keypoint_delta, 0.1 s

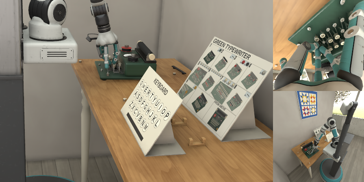R -84 507 1872, 26 96 5, 95 -27 19, 5, tips 0 -10 146, 110 -36 132, 6 8 146, -8 8 146, -113 -36 130. Base. Camera 580, 2 33 94, 100 -7 0

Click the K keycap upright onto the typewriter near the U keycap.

R502497498501499499493502498t500500500i503499497m498500500r504501500l499500500 B500500500
